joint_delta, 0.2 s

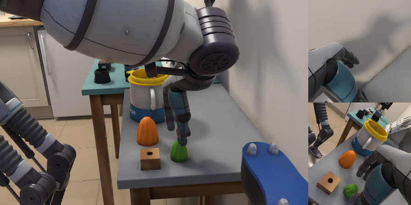R joints -49 119 57 96 -45 64 86, 638 -319 77, 0 1 -100, -33 94 0, 45, tips 22 25 154, 30 90 155, 5 91 154. L joints 117 46 -73 128 62 -96 76, 637 87 311, 0 0 -100, -100 0 0, 119, tips 22 14 152, 30 -130 154, 6 -130 154. Torso joints 425. Camera 678 -904 399, -15 91 -40, 99 14 -4

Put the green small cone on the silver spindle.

R488507491497495480492496t500502500i500499500m500499500
